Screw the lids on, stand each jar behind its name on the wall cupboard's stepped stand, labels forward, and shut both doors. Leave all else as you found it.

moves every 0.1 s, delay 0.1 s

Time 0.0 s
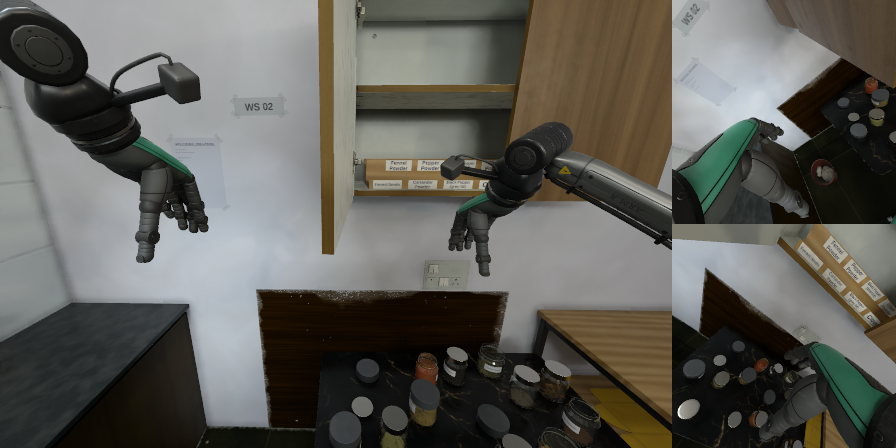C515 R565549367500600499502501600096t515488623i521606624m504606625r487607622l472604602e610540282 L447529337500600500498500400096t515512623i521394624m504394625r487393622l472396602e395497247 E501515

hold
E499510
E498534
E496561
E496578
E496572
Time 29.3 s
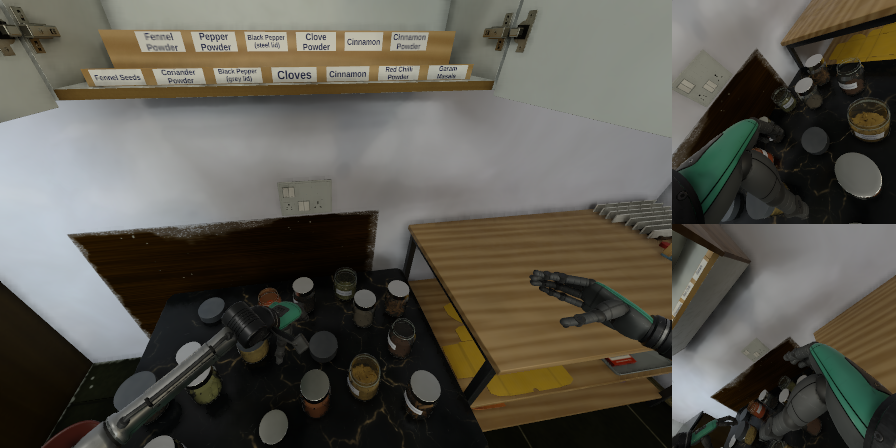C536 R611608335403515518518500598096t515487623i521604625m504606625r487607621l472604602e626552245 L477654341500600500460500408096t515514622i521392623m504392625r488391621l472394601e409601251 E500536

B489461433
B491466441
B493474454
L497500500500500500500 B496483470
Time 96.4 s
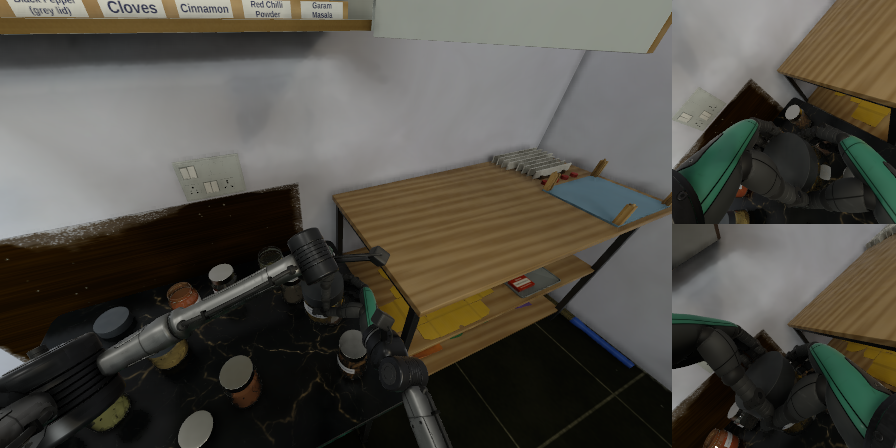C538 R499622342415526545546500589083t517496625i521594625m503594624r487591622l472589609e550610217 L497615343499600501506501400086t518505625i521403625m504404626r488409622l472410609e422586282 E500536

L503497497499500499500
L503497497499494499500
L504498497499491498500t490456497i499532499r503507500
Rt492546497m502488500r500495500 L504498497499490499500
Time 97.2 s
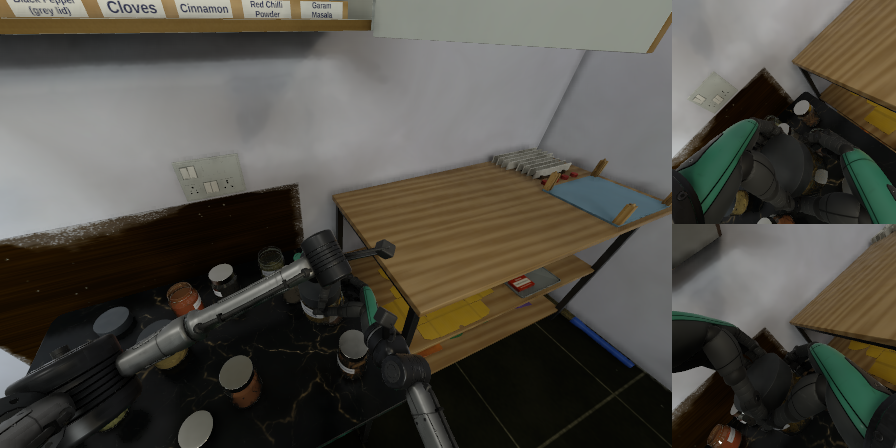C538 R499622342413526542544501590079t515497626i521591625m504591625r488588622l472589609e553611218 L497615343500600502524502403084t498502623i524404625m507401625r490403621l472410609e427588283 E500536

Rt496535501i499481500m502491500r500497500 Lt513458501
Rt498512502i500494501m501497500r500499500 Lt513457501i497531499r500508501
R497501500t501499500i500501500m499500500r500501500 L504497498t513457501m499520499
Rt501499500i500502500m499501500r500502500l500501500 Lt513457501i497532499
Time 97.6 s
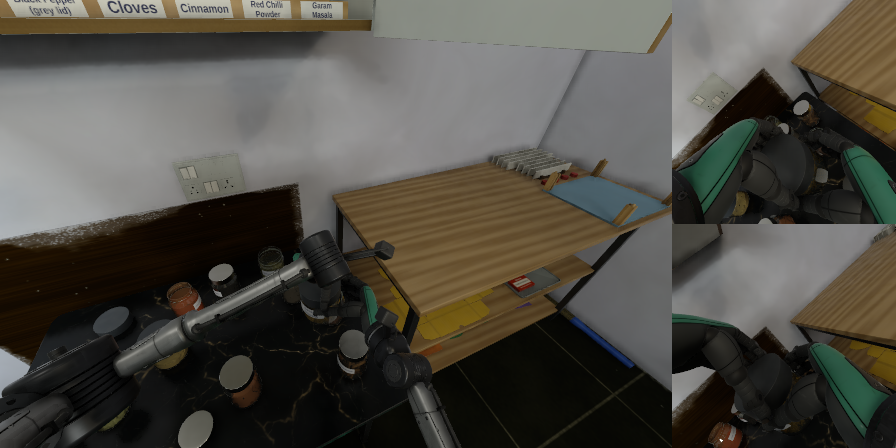C538 R499622342412526541543501590080t514496625i521591625m504592625r488588622l472589609e554611219 L497615343500600502523502403085t505503624i523404625m506401625r489404622l472410609e426588283 E500536

Rt500499500i500502500m500502500r500503500l500502499 Lt514457500
R498500500t500501500i500502500m500502500r500503500l500503499
R499500499t501497499i500506500m500507500r500507500l500508497
R503498497t502488494i500516496m501517498r500518499l499517492
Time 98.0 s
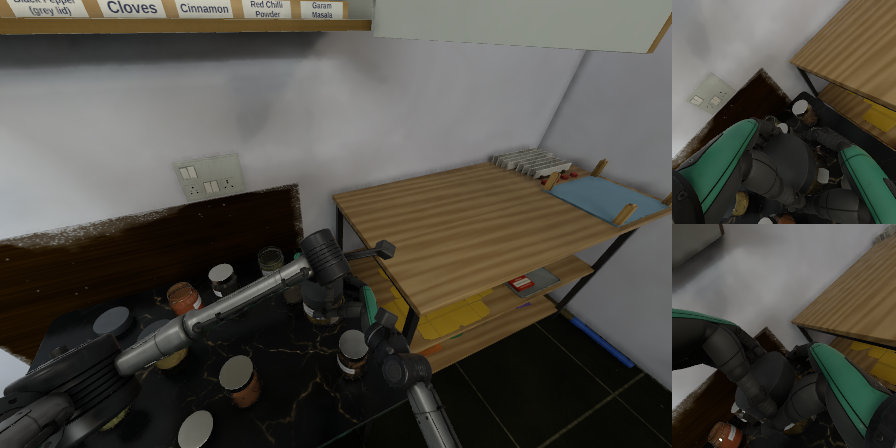C538 R499622342412526541542500591088t513492624i521595625m503595625r488592622l472588609e555611219 L497615342500600501522501402085t514504625i522404625m504403626r488407622l472410609e427588283 E500536

R509496495t502481489i500518494m501521495r500525494l500518490
R520493491t499485491i500511496m501513496r500516495l500513492
R528492487t500496497m500503498r500505498l500508495e530497488 Li498533498
R531491485t500503502m500498500r500498500l499506496e538495488
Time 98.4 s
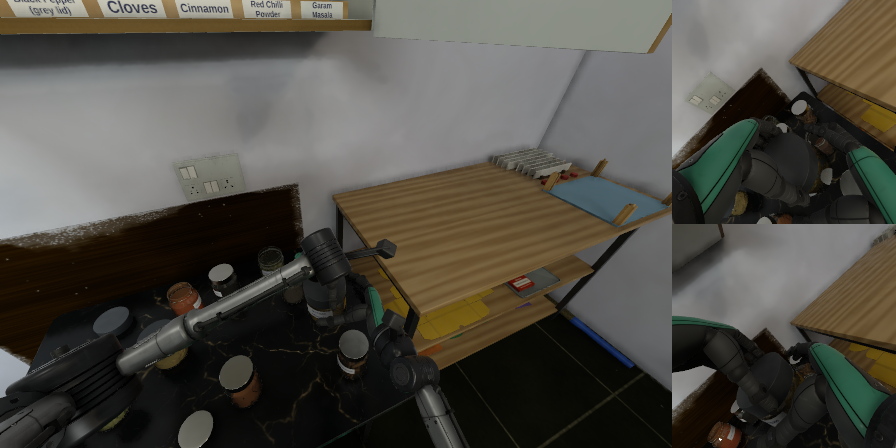C538 R503621340413526541542500591096t515475615i521613620m504616621r488616617l473606601e558611217 L498615342501600501522500402085t520504625i521404625m504404626r488409622l472410609e427588283 E500536

R531490486t498505504i500499500l499503497e537493489 Lt499457499
R524492489t499505503l500501499e527493491
R515495492t503503501e518494494 Lt497457499m502517498
R507497496t502502501e509497497
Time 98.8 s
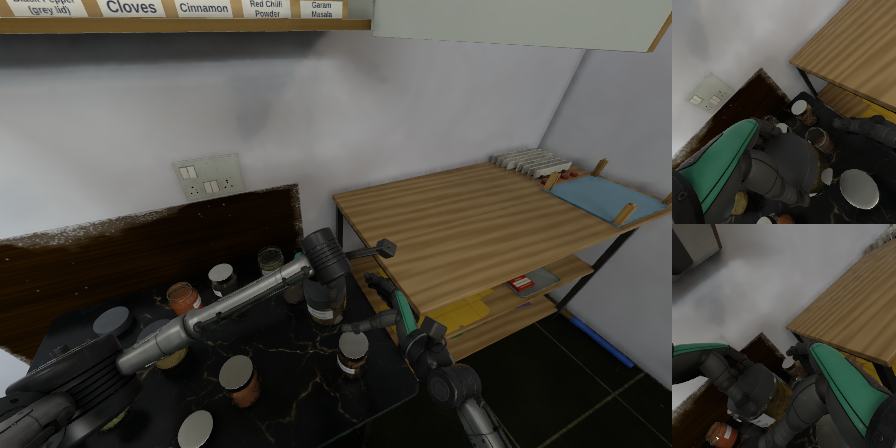C538 R514617334413526541542500591096t513479619i521612620m504614621r488614617l472611598e571608212 L498615342501600501522500402084t520504625i521404625m504404626r488409622l472410609e427588283 E500536

Rt501500500e503499499
R500500500 Lt497456500r501504499
hold
hold
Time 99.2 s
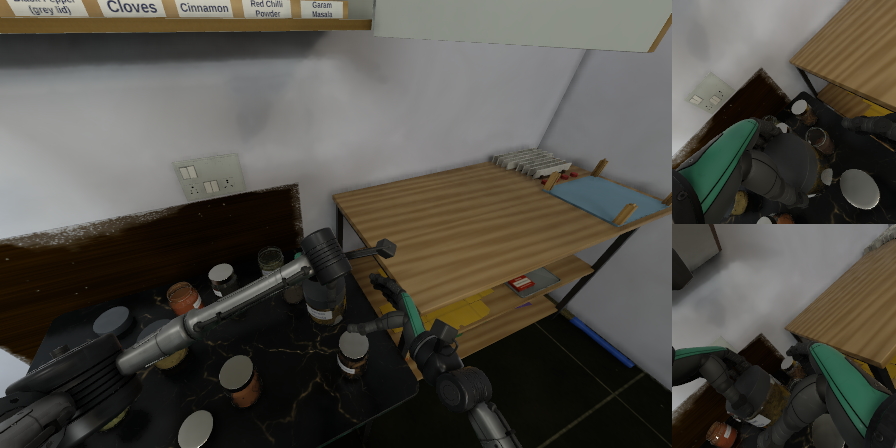C538 R517617333413526541542500591096t515481619i521613620m504614621r488614617l472611597e574607211 L498615342501600501522500402085t517505625i521405625m505404626r488409622l472410609e427588283 E500536

Lt499456500m501516499r501506500
L500499498
R503500499501498501500 L498501493500502500500
R507500498502497502500 L495505486500505500500
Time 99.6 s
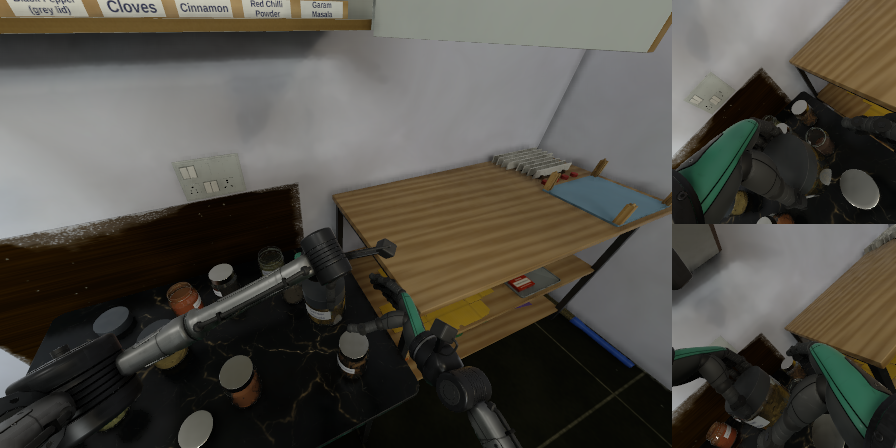C538 R516617333412526541542500591096t515481619i521613620m504614621r488614617l472611597e574607211 L498615342501600501522501402085t515506625i521405625m505404626r488409622l472410609e427588283 E500536

R512500497503495503500 L491511474500508501500e476502485
R516499497503493503500 L488516463500511501500e468503478
R518497498503491504500 L485522455500514500500e462502471
R519497499502490505500 L484527452499515500500e460501467
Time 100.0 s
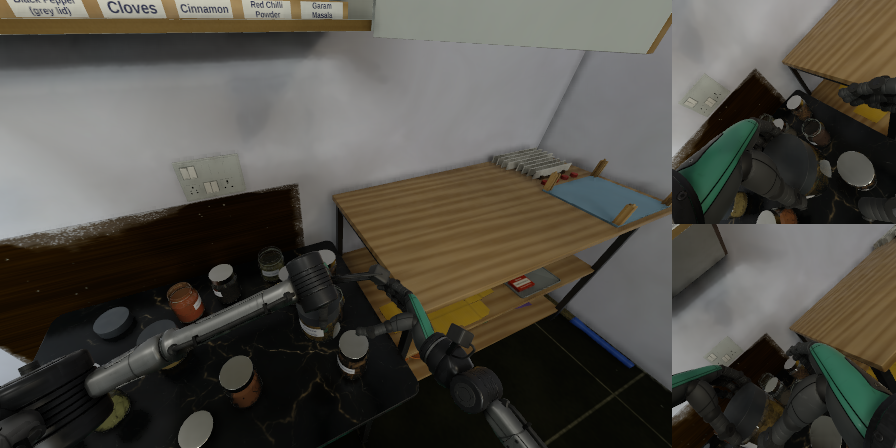C538 R520617332409521535536498593096t515481619i521613620m504614621r488614617l472611597e591602216 L494619332500600501512501401085t515506625i521405625m505404626r488409622l472410609e418589277 E500536

R520496501500490504500 L485533454499514500500e463498467
R521496502499490502500 L487539459499512500500e470497468
R515496501499492501500 L490546469500509500500e479499473
R510496500499494501500 L493550479500506500500
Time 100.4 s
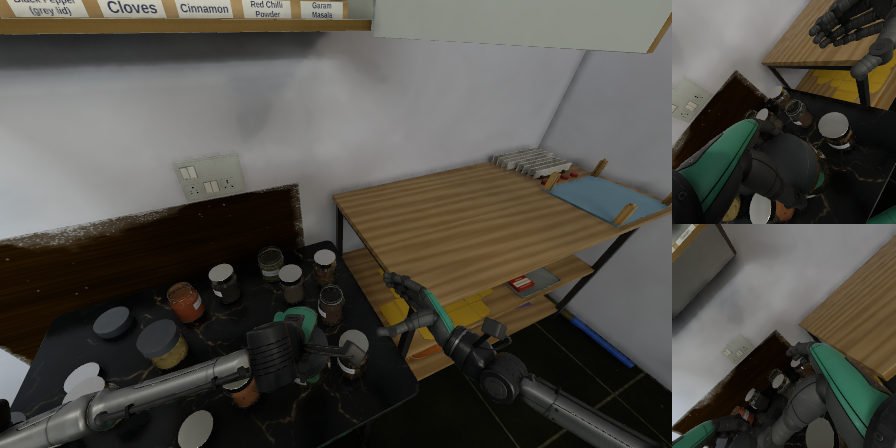C538 R528615332404516523523499597096t515481619i521613620m504614621r488614617l472611597e618580236 L488633314500600500492500400085t515506625i521405625m505404626r488409622l472410609e403589263 E500536

R504498499 L496550488
L498546495
L499538499
L499530501500500500500
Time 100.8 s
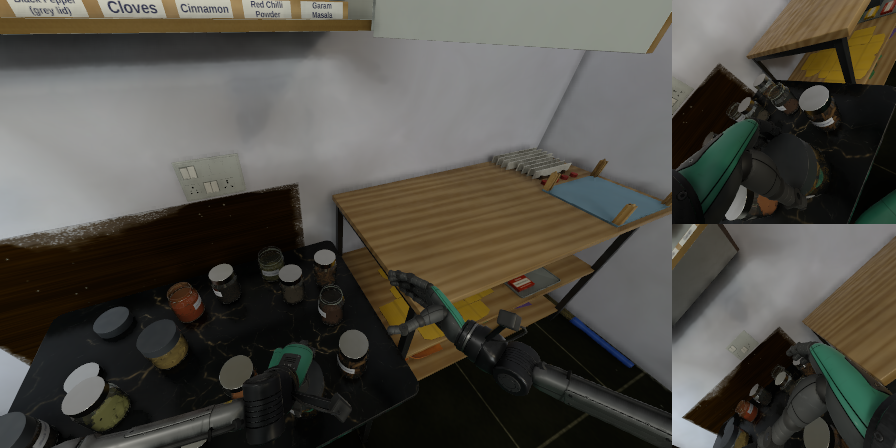C538 R531614332403515517518500598096t515481619i521613620m504614621r488614617l472611597e622573241 L486654308500600500486500401085t515506625i521405625m505404626r488409622l472410609e402591256 E500536

L500519500
L500510500e502501502
L500503500t501457500
L500500501
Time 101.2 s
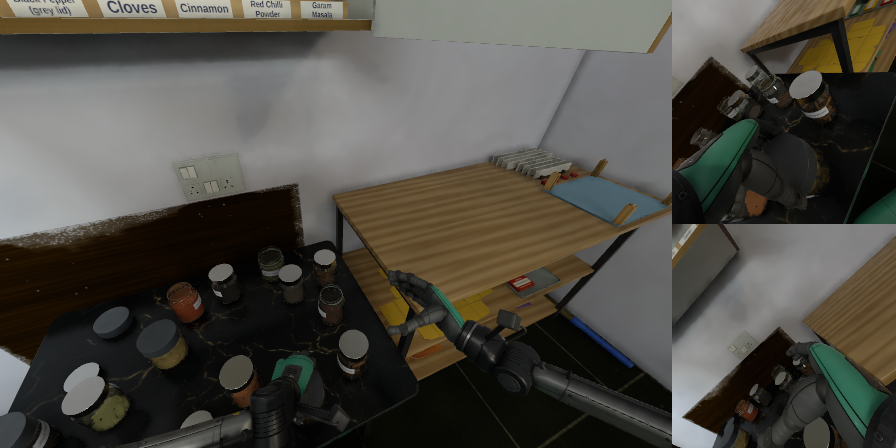C538 R530614332403515517517500598096t515481619i521613620m504614621r488614617l472611597e622573241 L486663308500600500486500401085t515506625i521405625m505404626r488409622l472410609e404593255 E500536

hold
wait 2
L500500500
L500502500
L500504500
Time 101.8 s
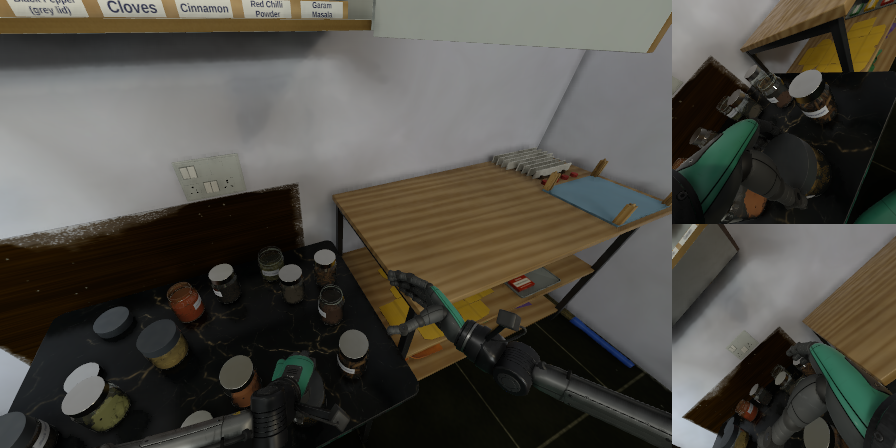C538 R530614332403515517517500598096t515481619i521613620m504614621r488614617l472611597e621573241 L486664308500600500486500401085t516505625i521405625m505404626r488409622l472410609e404593256 E500536

L500504499
L500504499
L500504500
L500504500
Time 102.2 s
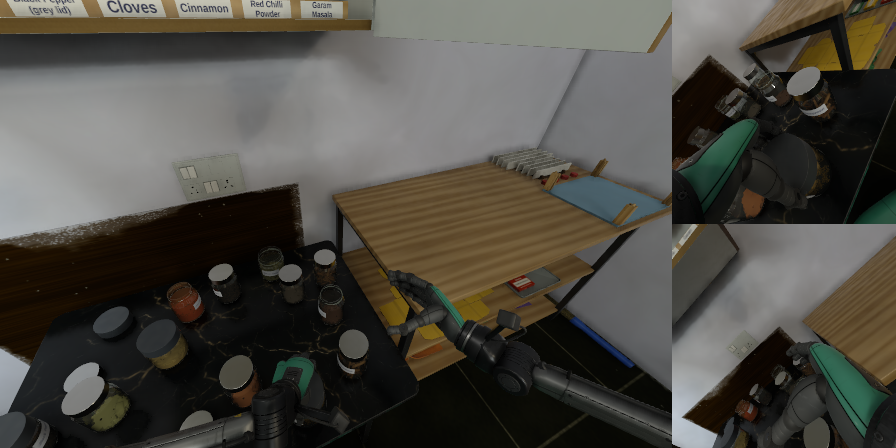C538 R530614332403515517517500598096t515481619i521613620m504614621r488614617l472611597e621573241 L486666308500600500486500401085t516505625i521405625m505404626r488409622l472410609e404594255 E500536

L500498499
L499498499
hold
hold
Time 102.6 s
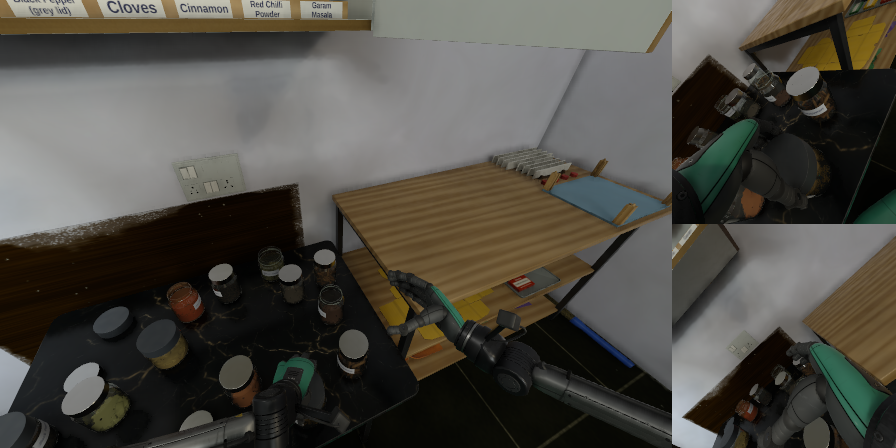C538 R530614332403515517517500598096t515481619i521613620m504614621r488614617l472611597e621573241 L486666308500600500486500401085t516505625i521405625m505404626r488409622l472410609e404594255 E500536

hold
hold
R500494503 Lt499472503i499521501m501511500r501504500
R500487507500499500500 Lt500494501i500505501m500503500r500501500
R501475513 Lt500500499i500499500m500499500r500499500l500499500
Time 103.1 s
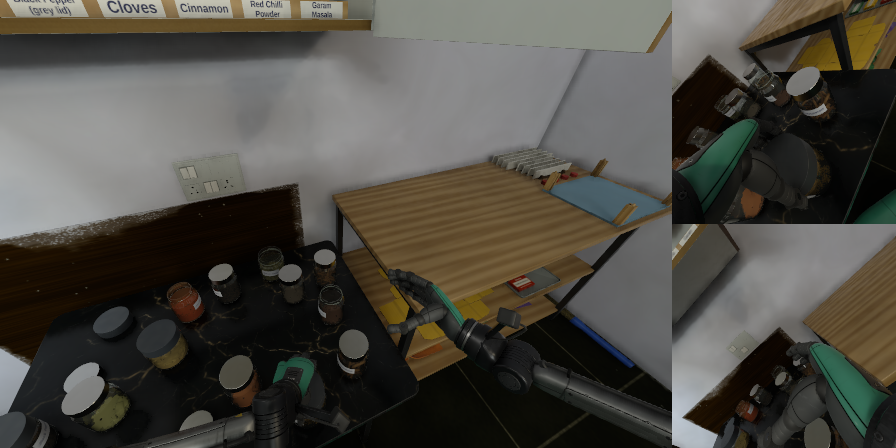C538 R530612333403515517517500598096t515481619i521613620m504614621r488614617l472611597e621573241 L486666308500600500486500401087t516507625i522405625m505404626r488409622l472410609e404594255 E500536

R501466518500499501500 L499499500t500500499i499499500m500498500r500498500l500498499
R501456523 Lt500501499i499498500m500498500r500497500
R500452526 L500498500t500502499i500498500m500498500r500497500l500496499
R500453524 L500494500t499507497i500496501m500493500r500492500l500493497
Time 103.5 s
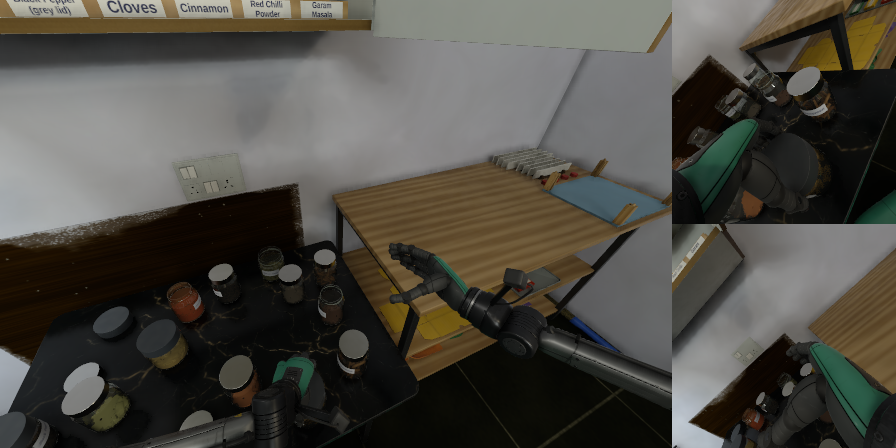C538 R531598341402514516516500599096t515481619i521613620m504614621r488614617l472611597e623568245 L486666308500600500486500401091t517508623i522401625m505402626r488407622l473411609e404594255 E500536

R499459520500501499500 L500487500t499508497i500489498m500490499r500491500l499489495
R500470514500502499500 L500476502i499490497r500489499l500490495
R499480509 L499467505t499502500i499495499m499496499r500491499l499490495
R500491505 L496459513t499500501
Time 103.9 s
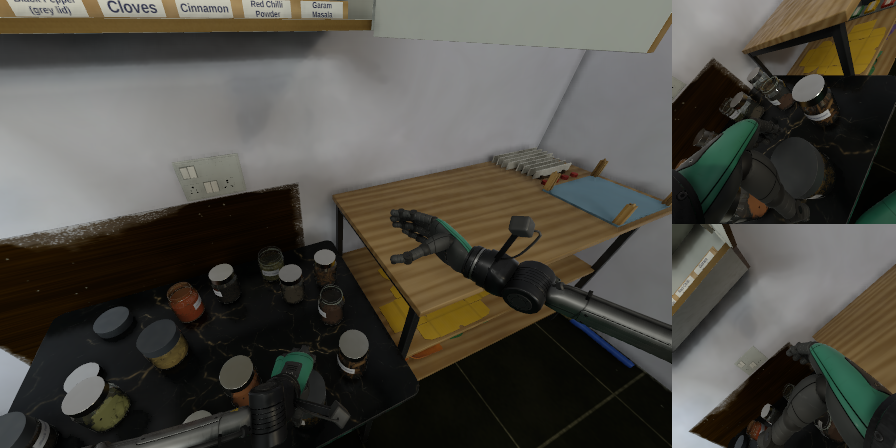C538 R531583348403515517517500598096t515481619i521613620m504614621r488614617l472611597e624564250 L486659309501600500486500401096t516516620i521391623m505392625r488395621l472398603e403593256 E500536

R500497502 L492455523500500501500t500498502i500502501e492484516
L488455536499499502500t500498501
L484458546499499502500
L481463552499499502500
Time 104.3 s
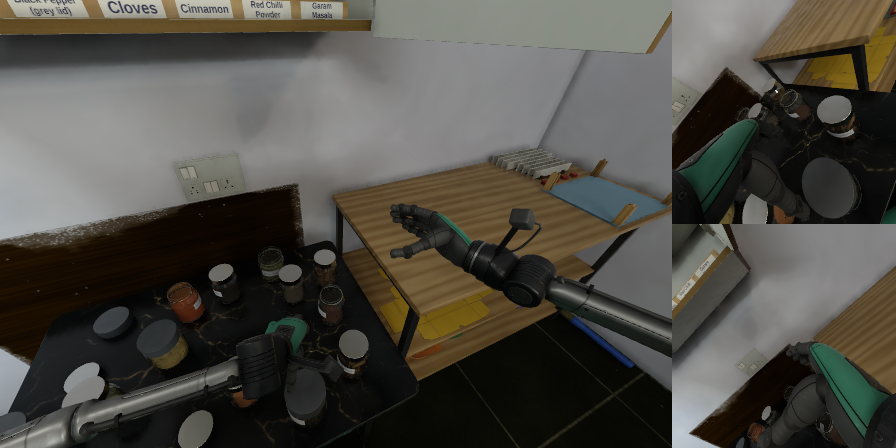C538 R530581349403515517517500598096t515481619i521613620m504614621r488614617l472611597e624564251 L482641320499600500487500401096t515514622i521392623m504392625r488391621l472394601e400587261 E500536

L479468556
L477472558499500501500e501483522
L476474559e503482523
L475475559
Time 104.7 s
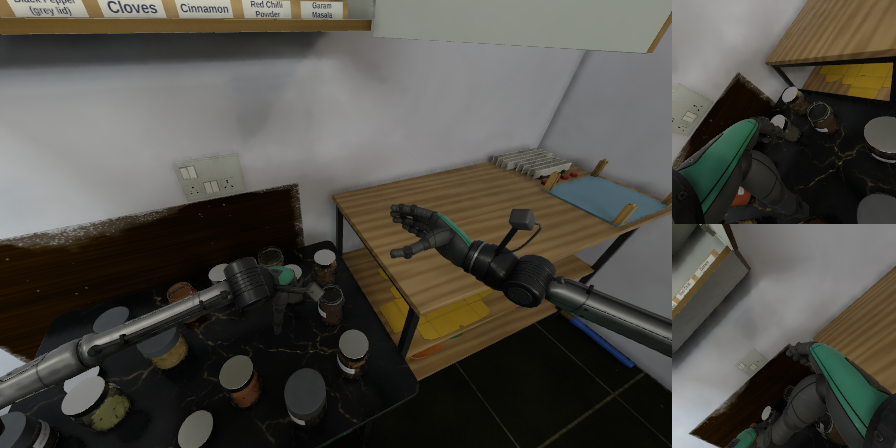C538 R530581349403515517518500598096t515481619i521613620m504614621r488614617l472611597e624564251 L473628343496600498487498401096t515514622i521392623m504391625r488391621l472394601e400580270 E500536

L473476559
L472477558500500499500
L472477558
L471477558501500498500
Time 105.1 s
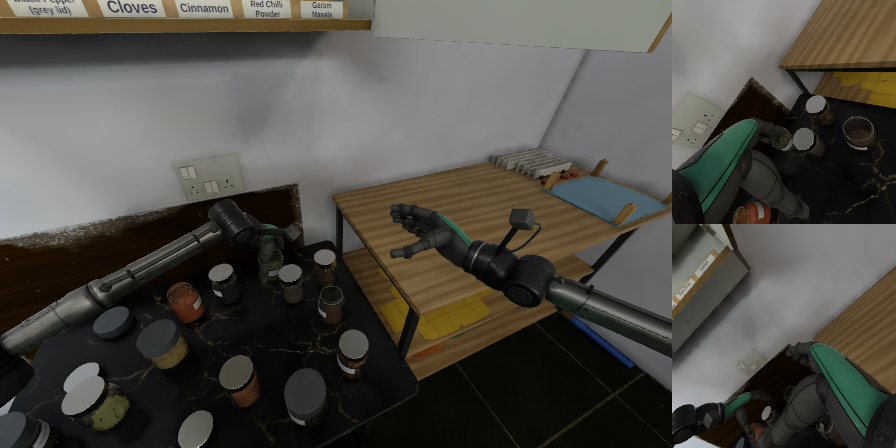C538 R531581349403515517518500598096t515481619i521613620m504614621r488614617l472611597e624564251 L462619368497600497487497401096t515514622i521392623m504391625r488391621l472394601e403574279 E500536

L470478556502501498500
L472480550503501498500
L476483542
L483487531502500500500
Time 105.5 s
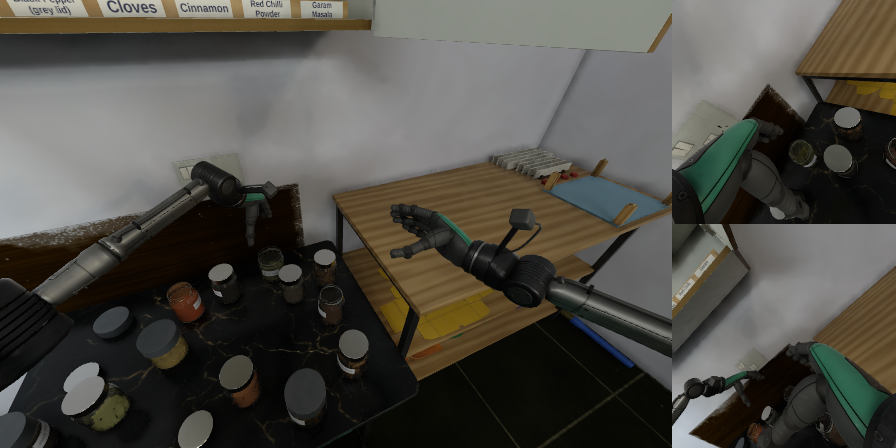C538 R531582349403515517518500598096t515481619i521613620m504614621r488614617l472611597e624564250 L451610390500600499486499401096t515514622i521392623m504391625r488391621l472394601e410568288 E500536

L489492520502500500500
L494497509
L498499503
hold
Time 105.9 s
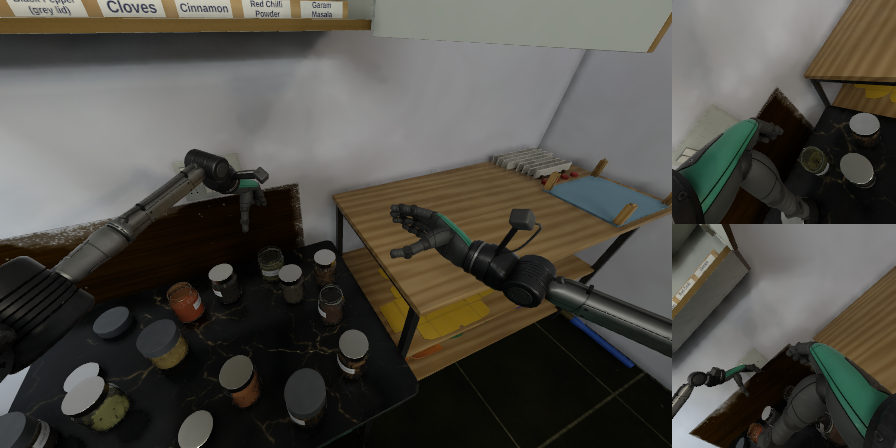C538 R530582349403515517518500598096t515481619i521613620m504614621r488614617l472611597e624564250 L447607398500600500486500401096t515514622i521392623m504391625r488391621l472394601e416564293 E500536

hold
hold
R500503500 L500504500
R500509500e500509500 L500510500e500513500
R500516500e501518500 L500517499e501524501
